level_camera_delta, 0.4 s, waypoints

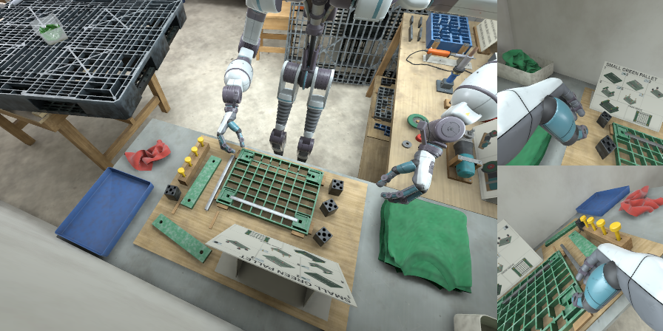R -96 878 650, 51 52 -68, -86 25 -46, 30, tips 21 32 153, 30 83 155, 6 83 154. L 435 734 348, -70 71 -7, -11 -1 99, 21, tips 22 -37 153, 30 -78 155, 5 -79 154. Base. Camera 1726, -4 85 53, 100 5 0

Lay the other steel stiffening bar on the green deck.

R498517496t500501501i500500500m500500500 L500500500500500500501t500500500i500500500m500500500 B500500500
